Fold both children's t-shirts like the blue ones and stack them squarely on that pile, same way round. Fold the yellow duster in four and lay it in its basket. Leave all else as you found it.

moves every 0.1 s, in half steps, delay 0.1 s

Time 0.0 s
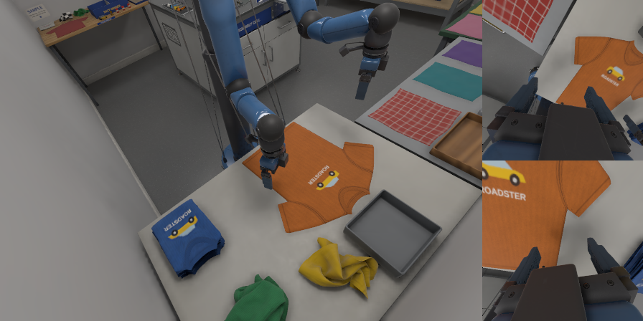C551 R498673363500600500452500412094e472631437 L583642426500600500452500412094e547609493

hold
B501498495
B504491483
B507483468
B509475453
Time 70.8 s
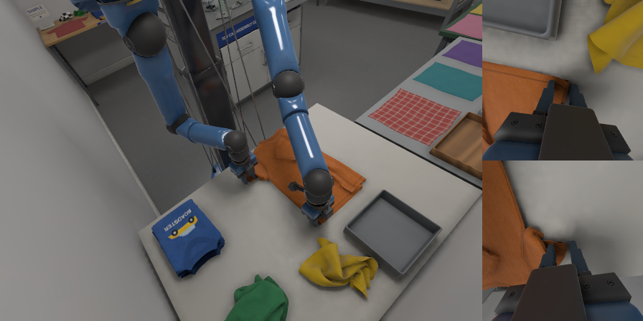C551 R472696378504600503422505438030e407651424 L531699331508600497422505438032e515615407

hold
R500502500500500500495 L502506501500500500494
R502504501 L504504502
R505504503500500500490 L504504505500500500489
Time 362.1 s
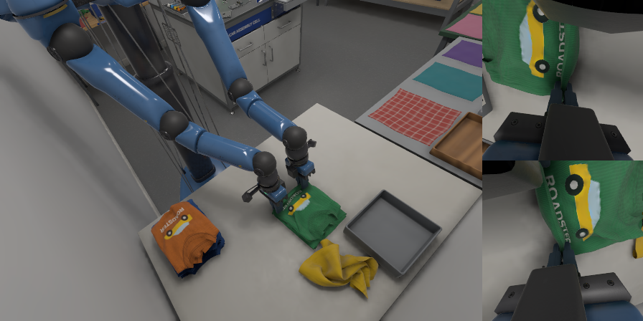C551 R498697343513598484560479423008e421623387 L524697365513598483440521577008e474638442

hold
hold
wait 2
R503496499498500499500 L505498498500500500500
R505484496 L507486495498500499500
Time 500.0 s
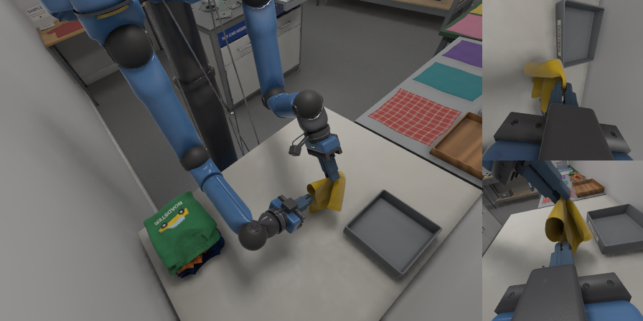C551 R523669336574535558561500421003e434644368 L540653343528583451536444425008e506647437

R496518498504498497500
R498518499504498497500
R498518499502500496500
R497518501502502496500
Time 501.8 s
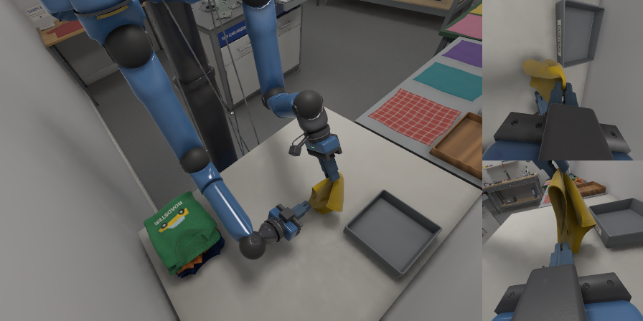C551 R522679336575527560562500422003e435643365 L540653343528583451536444425008e506647437

R504488505
R503494504
hold
hold
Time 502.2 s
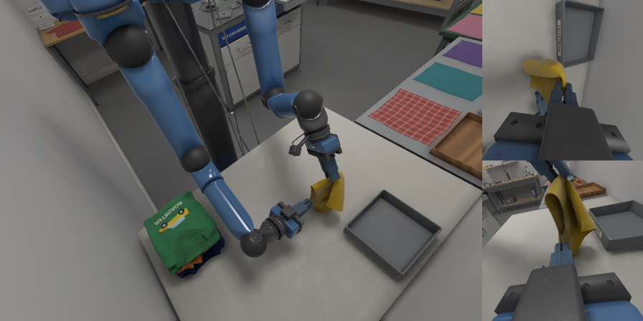C551 R523677337575528560562500422003e435643366 L540653343528583451536444425008e506647437

hold
R500500500500500500510
R500498500500500500506
hold
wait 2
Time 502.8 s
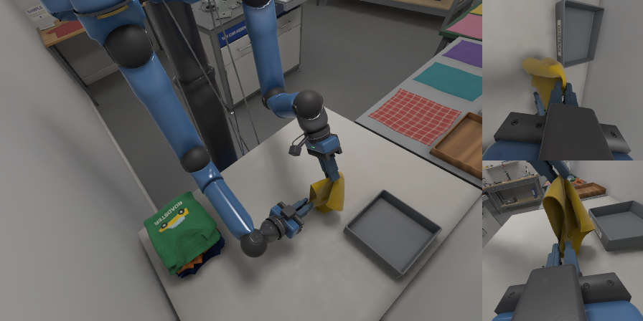C551 R523677337575527560562500422008e435643366 L540653343528583451536444425008e505647437

hold
R500500500500500500507
hold
hold
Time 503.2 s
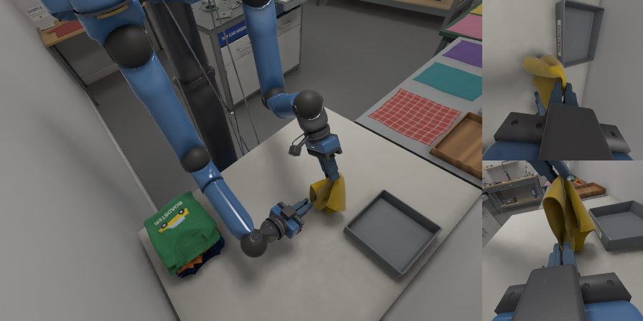C551 R523677337575527560562500422007e435643366 L540653343528583451536444425008e506647437

hold
R499500502500500500508
hold
hold
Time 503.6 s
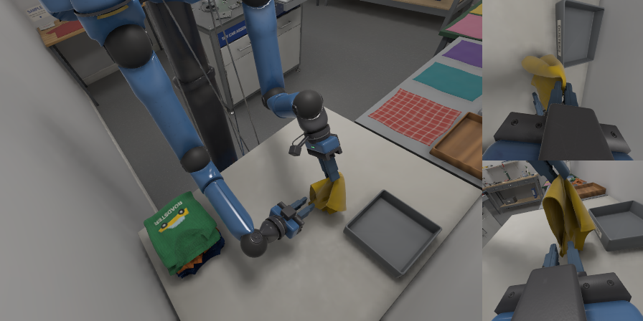C551 R523677337575527560562500422022e435643366 L540653343528583451536444425008e506647437

hold
hold
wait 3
R498502499499500502500
R497508496495500504500
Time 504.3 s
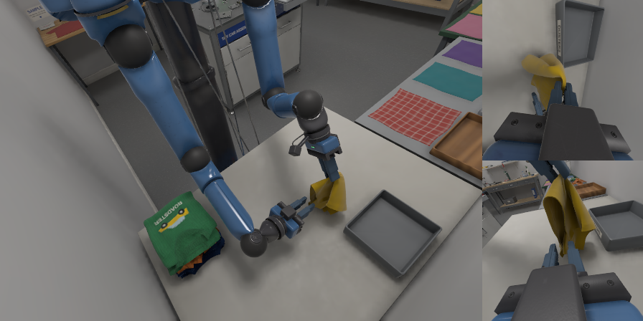C551 R523677337575527560562500422022e435643366 L540653343528583451536444425008e506647437

R496512495495500506500
R495514497493500510497
R496516498490502511500
R500516500490502511500
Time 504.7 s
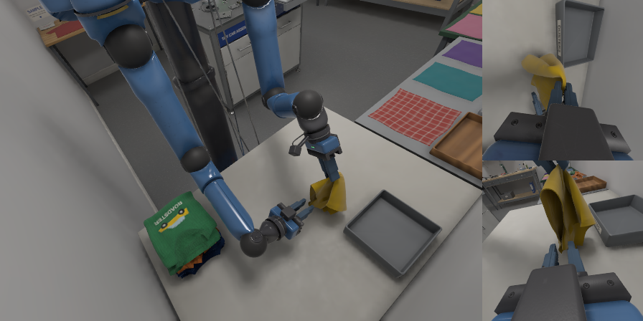C551 R522680336574534559562500422022e435643366 L540653343528583451536444425008e506647437

R501516503492500511500
R503514504493498510500
R504510505494500508500
R505506503495500506500
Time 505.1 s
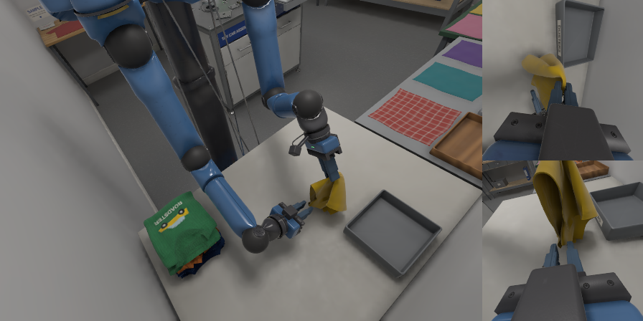C551 R523684337571543556562500422019e435644368 L540653343528583451536444425008e505647437

hold
hold
hold
R502502501
R503506504
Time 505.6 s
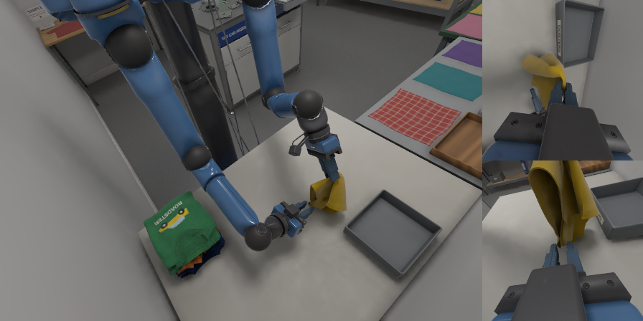C551 R523684337569546555562500422019e436644368 L540653343528583451536444425008e506647437

R503506504
R502504501
R502502501497500501500
hold
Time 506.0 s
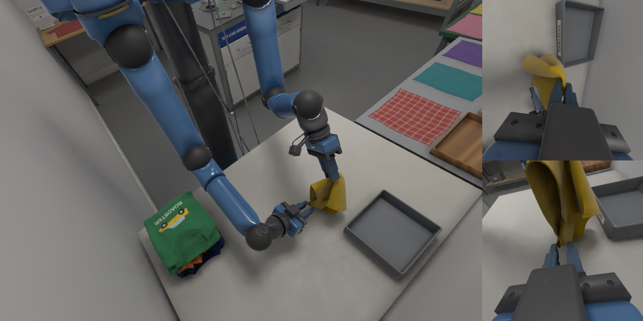C551 R524686337569546555562500422019e436643368 L540653343528583451536444425008e506647437

R500500500500500500500
hold
hold
R499500502500500500494
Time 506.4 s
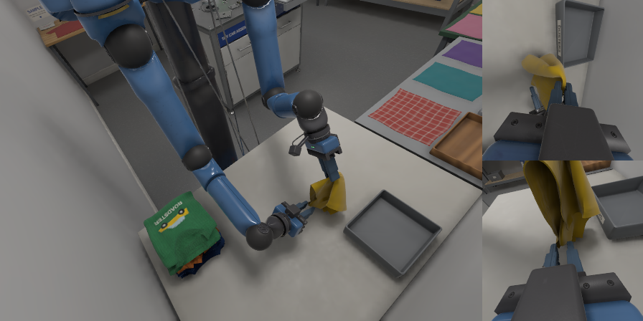C551 R524686337569547555562500422019e436643368 L540653343528583451536444425008e506647437

hold
hold
R500498500
R500498500500500500496
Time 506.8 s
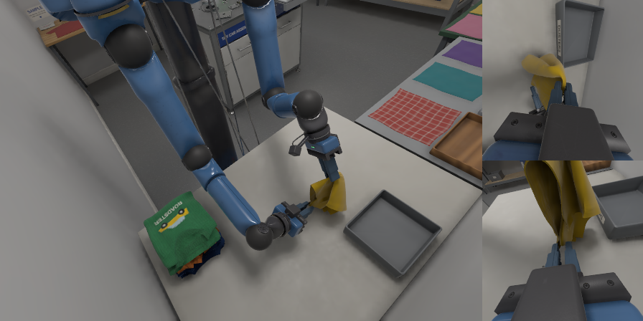C551 R524686338569547555562500422013e436644368 L540653343528583451536444425008e506647437

hold
R500500500500500500497
hold
R500500500500500500505
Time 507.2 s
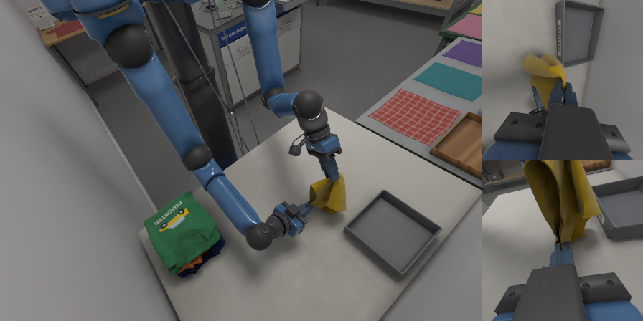C551 R524686337569547555562500422003e436644368 L540653343528583451536444425008e506647437

R500498500500500500495
hold
hold
hold
hold
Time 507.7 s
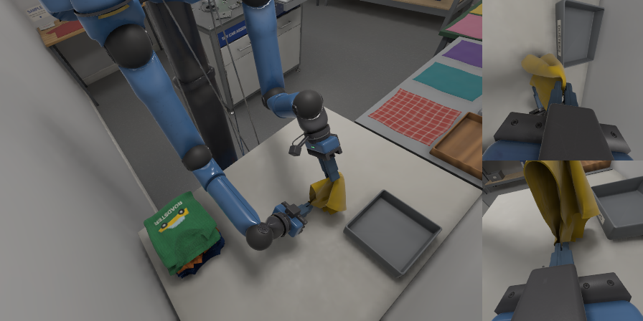C551 R524686337569547555562500422002e436643368 L540653343528583451536444425008e506647437

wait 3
R496496498
R493490496499500502500
R494484495498500504500
R494480495495502504500
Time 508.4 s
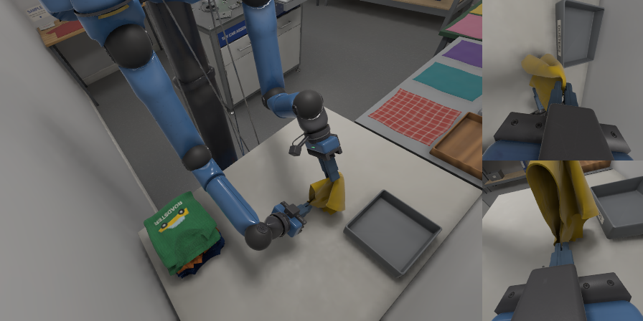C551 R523684337569548554562500422002e436644368 L540653343528583451536444425008e506647437

R492478494495500504500
R493476496495500504500
R496472495495500506500
R497472496496500507500
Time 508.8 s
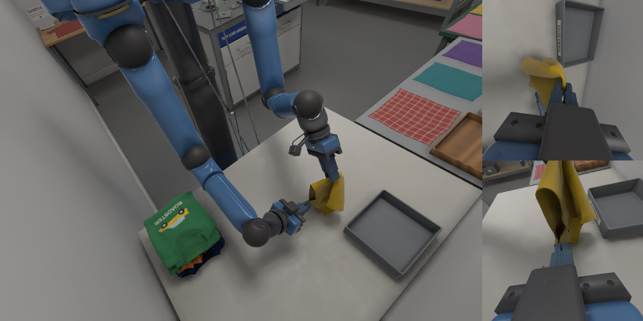C551 R522679336567553552561500421002e435644369 L540653343528583451536444425008e506647437

R499474497496500507500
R499474497495500506500
R499474497495500506500
R501476498495500506500
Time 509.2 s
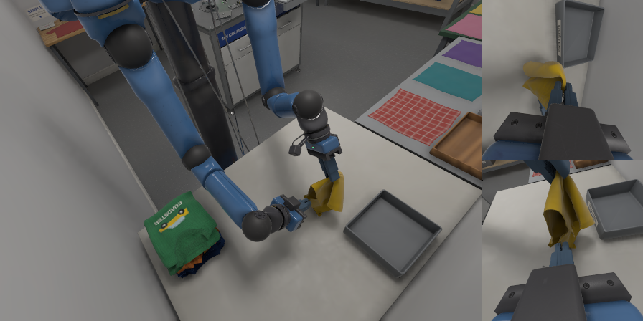C551 R521673335564558550561500421002e435644369 L540653343528583451536444425008e506647437

R501482498
R500486500498500504500
R500492500
hold
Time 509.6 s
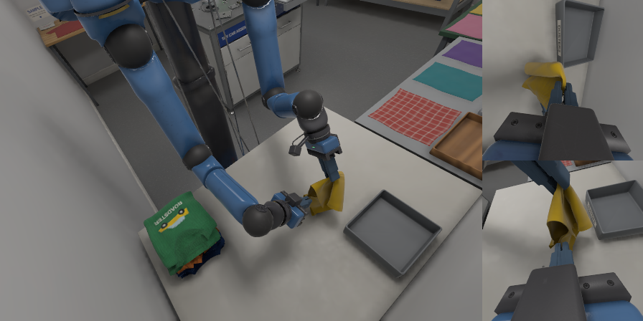C551 R521670335562562549561500421002e436644369 L540653343528583451536444425008e506647437

hold
hold
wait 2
R500494500
R500490500497500501500 L499498502498500499500
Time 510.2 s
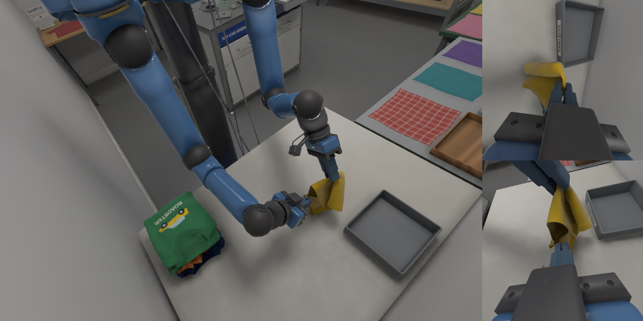C551 R521670334562562549561500421002e436644369 L540653343528583451536444425008e506647437

R500486500496500503500 L499498502496500500500
R500482500495498504500 L500500500496500500500
R500478500495498504500 L500500500496500498500
R500480500495500506500 L500500500495502497500
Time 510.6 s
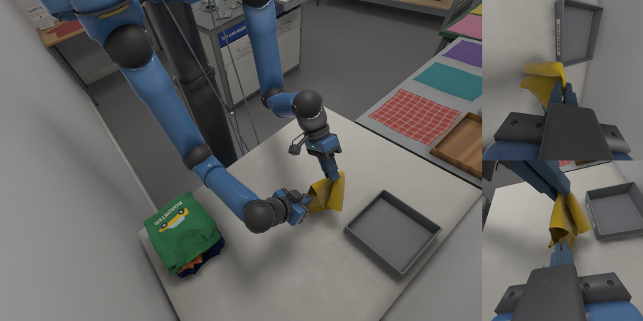C551 R522666334560564547562499422002e437643368 L540653343529581449535442427008e505647438

R502480501495500506500 L500500500495502497500
R502478501495500506500 L499498502495500497500
R503480499496500507500 L499498502494500499500
R502482501497500505500 L500500500494500499500
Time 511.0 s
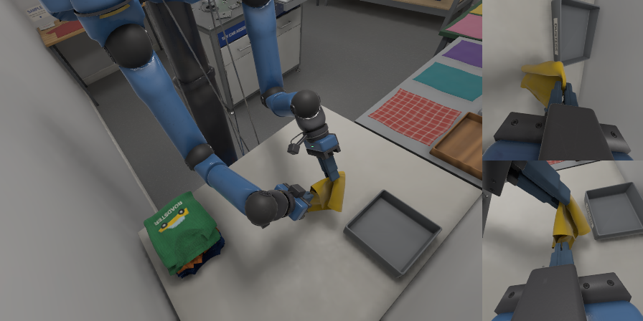C551 R522662334557569544562499421002e439642368 L540653343530578446534438429008e504648441

R502486501496500503500
R502490501496500503500 L500500500498500499500
hold
hold
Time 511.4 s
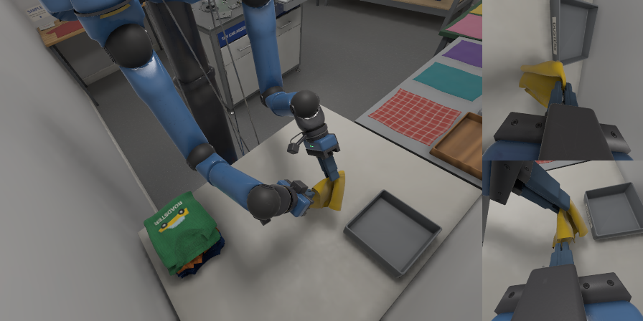C551 R522659334555572543562499422002e440642367 L540653343530577444533436431008e504649442

hold
hold
hold
hold
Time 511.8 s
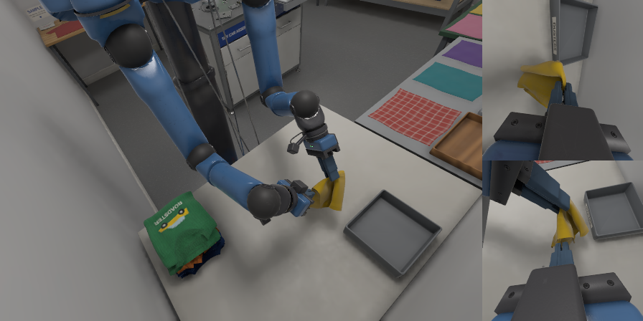C551 R522659334555572543562499422002e441642367 L540653343530577444533436431008e504649443

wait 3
R496506503 L496506503
R495514506 L495514506
R493520510 L493520510
R489524512 L489524512
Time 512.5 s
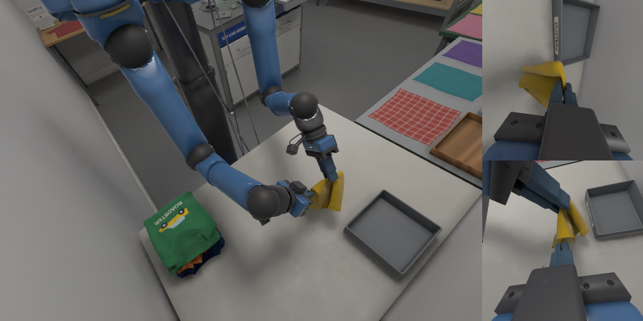C551 R521661335555572543562500422002e440642368 L539656344530577444533436431008e504649444

R487526516 L487526516
R486526518 L485526519
R484522519 L483522520
R480522521 L480522521
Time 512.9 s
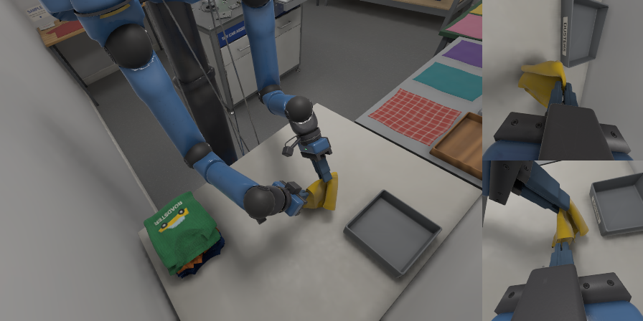C551 R519667339555572543562500422002e436645372 L537661348530577444533436431008e502650450

R477520522 L477520522
R476516524 L477518522
R476514524 L476516524
R476514524 L475514526
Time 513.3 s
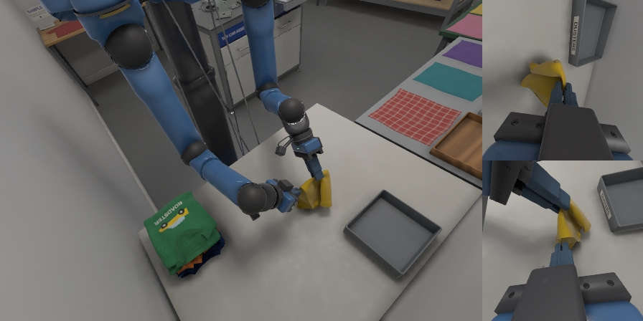C551 R514671344555572543562499421002e432647377 L532666353530577444533436431008e499652457

R476512524 L476512524
R476508524 L476510524
R476508524 L475510526
R476508524 L474510525
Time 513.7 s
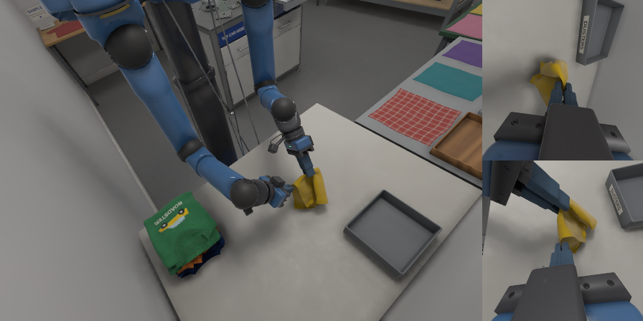C551 R509674349555572543562499421002e427650383 L526668358530577443533436431008e498652464

R476510524 L474512525
R476512524 L475512526
R477512522 L475512523
R477512522 L477514522
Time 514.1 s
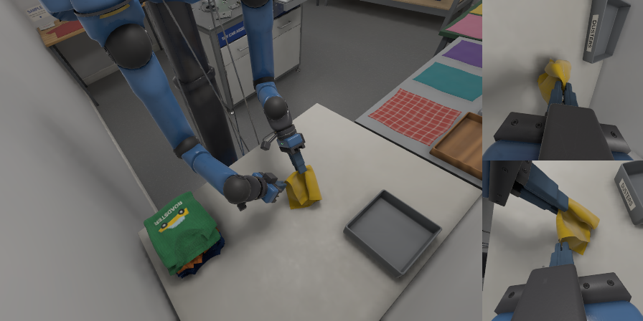C551 R503676355555572543562499421002e422651389 L521671364530577443533436431008e497652472

R478514520 L478516520
R480512517 L479514518
R485510512 L483512516
R490508511 L489508512
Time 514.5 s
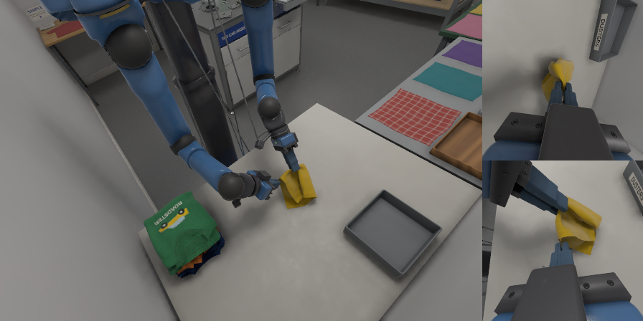C551 R499679359555572543562499422002e417652394 L516674368530577444533436431008e497651478

L495504506
hold
hold
hold
R495504502 L496504503
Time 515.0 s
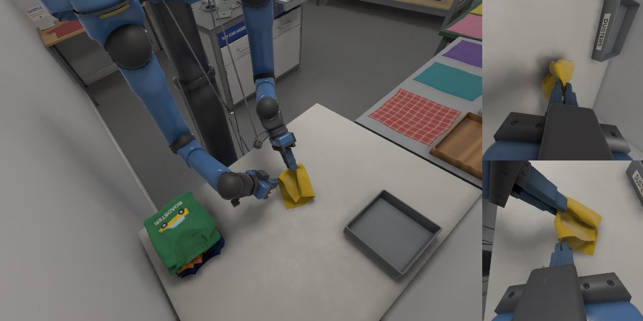C551 R498680360555572543562499422002e416652395 L515675369530577444533436431008e498651480

R491508504 L491510504
R487512504 L487514504
R483516507 L484516505
R482518509 L482520509
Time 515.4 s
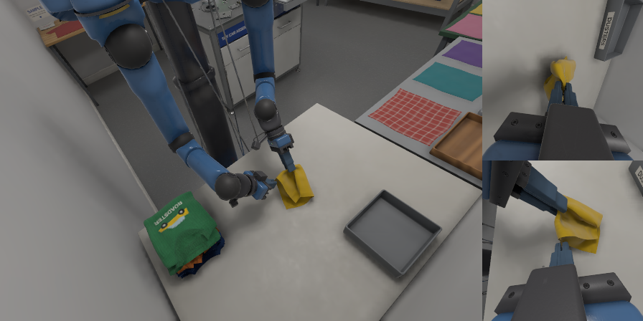C551 R496682361555572543562499422002e415652397 L513678370530577443533436431008e498651481

R482518509 L481522510502500501500
R482518509 L481522510
R482518509 L480522508
R480520508 L480522508502500501500
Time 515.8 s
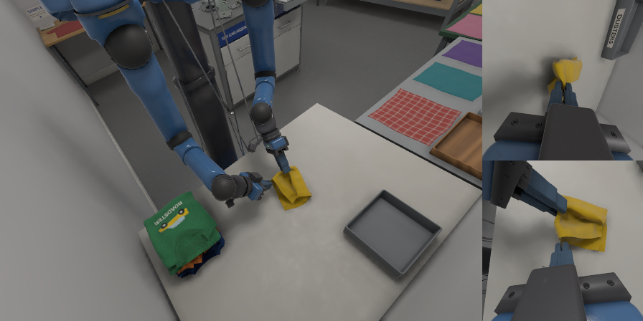C551 R492686363555572543562499422002e412652400 L509683373530577444534437430008e499650484

R480520508 L481522510504502502500
R482518509 L481522510
R484518510 L482522509504500502500
R483518507 L482522509
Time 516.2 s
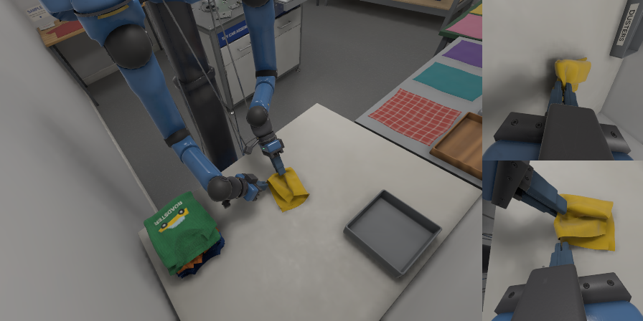C551 R488691365555572543562499422002e409652404 L505688375529579445534438429008e501650485

R483516507 L482522509502500501500
R485514508 L484522510504500502500
R485512508 L484518510
R488510505 L487514507502500501500
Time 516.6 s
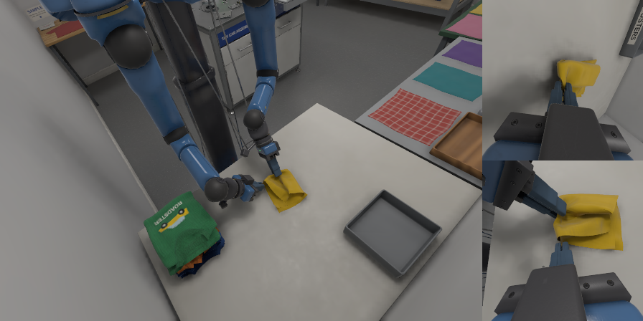C551 R484694366555572543562499422002e407651407 L501692377528580447535440428008e502650485

R491506504 L491510504502500501500
L495506502
hold
hold
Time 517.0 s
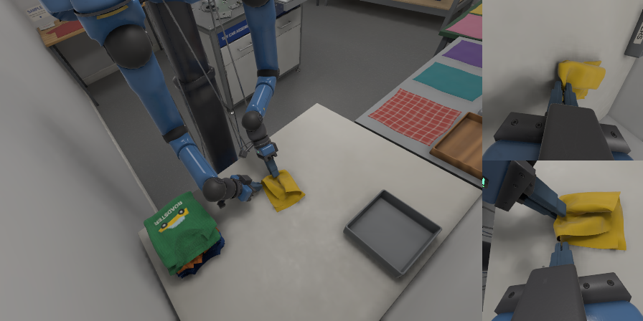C551 R483695367555572543562499422002e406651409 L499695378528581448535441427008e503650486

hold
hold
R500500500500500500510 L500498500
R500500500500500500508 L500496500500500500510
hold
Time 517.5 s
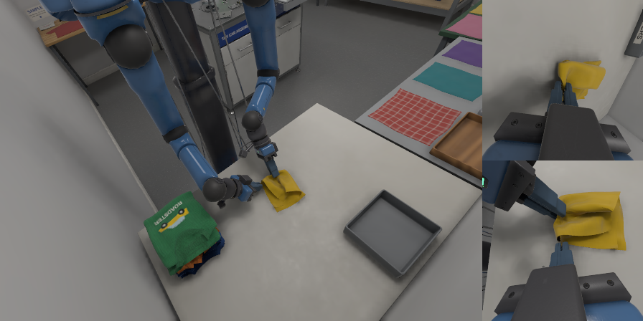C551 R483695367555572543562499422005e407651409 L499694378528581448535441427008e503650486

R500498500500500500503 L500498500500500500518
L500498500
L500496500
hold
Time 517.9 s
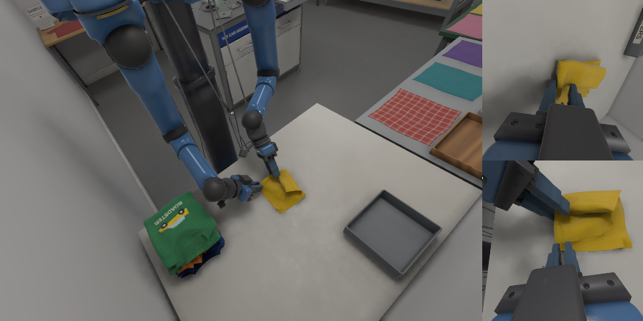C551 R483695367555572543562499422014e407651409 L499694378528581448535441427026e503650486

hold
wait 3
R494494495 L494492508
R486486488500500500504 L489484517500500500503
R481480485 L488478523502502501500
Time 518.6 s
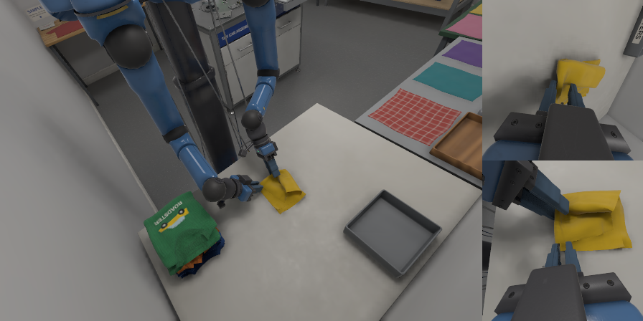C551 R482695367555572543562499422014e407651409 L499693378528581448535441427026e503650486

R479478484498504504506 L490474524504506500504
R481474485495510506500 L497470523511512497500
R482474486491514509508 L507468522516518495505
R486474488488516510500 L515470524519522494500
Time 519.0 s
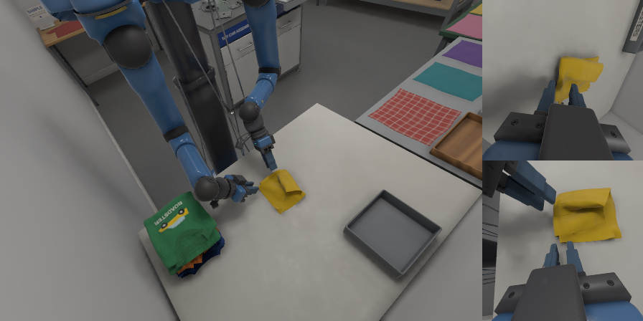C551 R478690363555574539559499419020e407651410 L497687383526582450531444423030e505649489

R487474491487516511500 L518472525519524494500
R487476491490516511500 L521474525518522496500
R488478489490516511503 L523478521518522496500
R490478488491516509500 L525480517515524492503
